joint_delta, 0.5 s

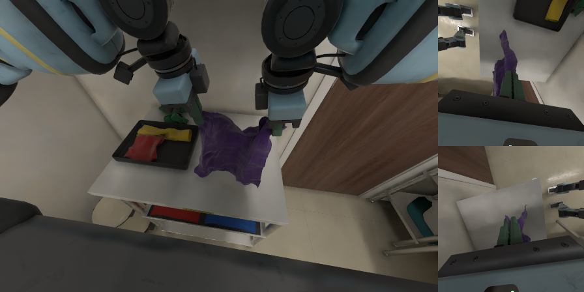R joints 138 21 -91 107 104 -102 -4, 432 -82 294, 16 -20 -97, -99 0 -17, 2. L joints 129 36 -79 115 101 -91 -9, 435 96 304, 18 -18 -97, 98 1 18, 2. Torso joints 432. Base. Head 8 50. Camera 176 11 519, 64 9 -76, 15 -99 0

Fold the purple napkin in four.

R527477427486500504479498 L490504481493481491480501 B500500500
